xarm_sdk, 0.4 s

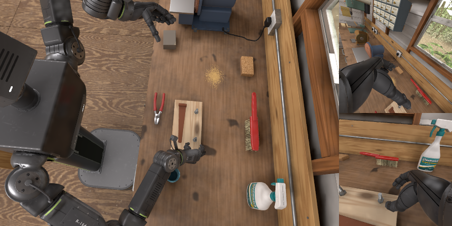R 552 -4 89, 10 57 -81, 98 -18 0, 42, tips 13 12 105, 20 67 105, 5 66 105, -8 34 55, -18 33 50. L 406 261 494, 72 -40 -58, -37 -91 17, 81, tips 13 10 103, 18 -89 104, 3 -89 105, -11 -90 102, -24 -88 86. Camera 458 -198 1020, -3 34 -94, 100 9 0
right.set_servo_cartesian([551.9, -3.5, 89.0, -179.7, -35.7, 79.2])
right.set_gripper_position(440)
right.move_thumb(12.9, 12.5, 104.5)
right.move_index(19.7, 67.2, 105.4)
right.move_middle(5.1, 66.4, 105.2)
right.move_ring(-8.4, 33.7, 54.9)
right.move_little(-17.8, 32.7, 49.6)
left.set_servo_cartesian([405.8, 261.3, 493.6, 163.1, -53.1, -8.1])
left.set_gripper_position(850)
left.move_thumb(12.6, 10.3, 103.3)
left.move_index(17.8, -89.0, 104.3)
left.move_middle(3.3, -89.5, 105.3)
left.move_ring(-10.6, -90.1, 102.1)
left.move_little(-23.7, -87.9, 85.7)

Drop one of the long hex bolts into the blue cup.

right.set_servo_cartesian([551.5, -4.4, 89.4, -179.7, -35.7, 79.2])
right.set_gripper_position(478)
right.move_thumb(12.9, 9.9, 104.5)
right.move_index(19.7, 68.4, 105.1)
right.move_middle(5.1, 68.9, 104.9)
right.move_ring(-8.5, 33.9, 56.0)
right.move_little(-18.0, 32.9, 50.0)
left.set_servo_cartesian([406.0, 261.3, 493.6, 163.1, -53.1, -8.1])
